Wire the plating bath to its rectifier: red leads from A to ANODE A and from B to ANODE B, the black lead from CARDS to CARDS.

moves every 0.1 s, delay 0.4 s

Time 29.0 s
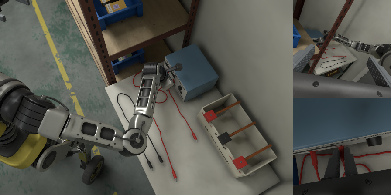C567 R520746373539589521548500412011e482692292 L380658398593507464468468411110e288710396

R498500499
hold
hold
R499500499500500500515
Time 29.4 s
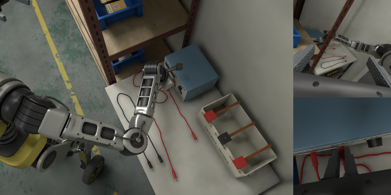C567 R520746373540589522548500412011e482692292 L380659399593507464468468411110e288710396

hold
hold
R499500500
hold
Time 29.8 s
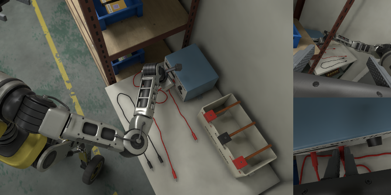C567 R520746373541588523548500412011e482691291 L381659399593507464468468411110e289710396

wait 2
R498496498
R496490495
R496484487500504500500
R496482479500510500500
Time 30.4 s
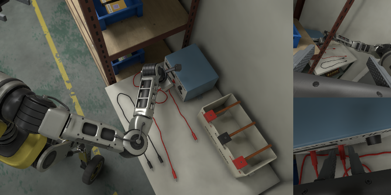C567 R520746373541588523548500412026e482691290 L381659399593507464468468411110e289710396

R497483472500514499500
R497486468500517499500
R497490466501519499500
R497493465501519499500
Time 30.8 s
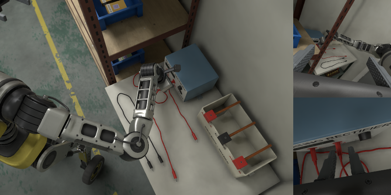C567 R519741369542588521544500410026e483688287 L381659399593507464468468411110e289710396

R496495465500519499500
R495496465500519500500
R494498465501519500500
R493499465501519499500
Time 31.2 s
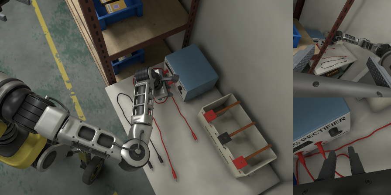C567 R517735355548587510519501402026e484679279 L381659399593507464468468411110e289710396

R492500466500519499500
R491500465500519499500
R491502464501519500500
R490503465501519500500
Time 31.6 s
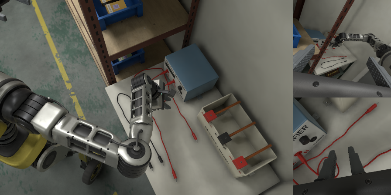C567 R515734340550587497492502400026e486661275 L381659399593507464468468411110e289710396

R489504466501519499500
R489505467500519499500
R488506467500519499500
R488508467500519499500
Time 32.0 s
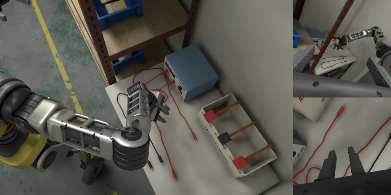C567 R512734325548586484464503407026e485642278 L381659399593507464468468411110e289710396

R488510468501519499500
R488512470501519500500
R491513475500519500500
R494513481500518499500
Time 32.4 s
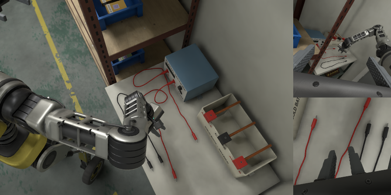C567 R507737310543586472439505421026e484636278 L381659399593507464468468411110e289710396

R496511488500515499500
R498508493500512499500
R500504498501507500500
hold
